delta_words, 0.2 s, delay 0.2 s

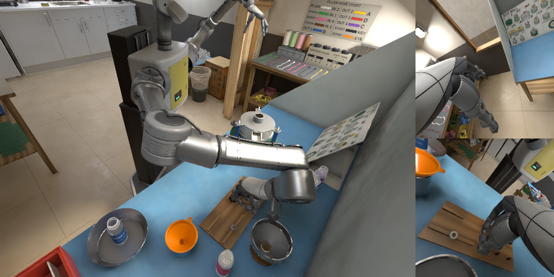R 163 594 357, 0 100 0, -69 0 72, 5, tips 17 35 123, 18 66 124, 7 47 73, -11 44 65. L 309 267 1358, 0 100 0, -95 0 30, 104, tips 9 10 133, 25 -112 135, 7 -113 135, -11 -113 131. Base. Camera 1464, 4 65 76, 100 -7 0

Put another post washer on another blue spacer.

R right 1 up 56 away 69 ccw 1 close 5t500504499i500496499m500500501r500500500 L right 0 tipaway 0
